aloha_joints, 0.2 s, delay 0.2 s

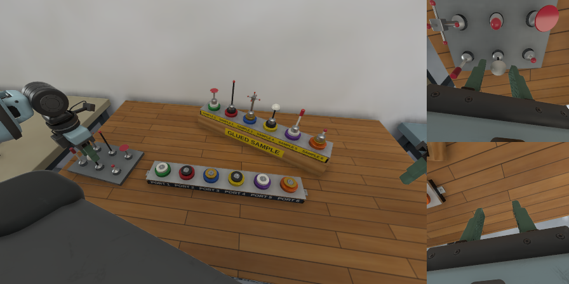R joints 119 48 -93 86 -85 93 -154, 551 -312 178, 0 -1 -100, 21 -98 1, 51. L joints 105 98 -92 109 88 -81 4, 338 554 84, 1 -1 -100, -12 -99 1, 42. Torso joints 450. Base. Head 24 45. Camera 162 33 517, 65 29 -71, 41 -91 0
[1.836, 1.709, -1.610, 1.903, 1.544, -1.418, 0.074, 0.38, 2.077, 0.831, -1.625, 1.502, -1.490, 1.632, -2.685, 0.46, 0.450, 0.000, 0.000, 0.000, 0.418, 0.786]

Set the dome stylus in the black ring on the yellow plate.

[1.809, 1.702, -1.633, 1.895, 1.532, -1.370, 0.075, 0.38, 2.077, 0.830, -1.625, 1.501, -1.490, 1.632, -2.685, 0.46, 0.450, 0.000, 0.000, 0.000, 0.418, 0.786]
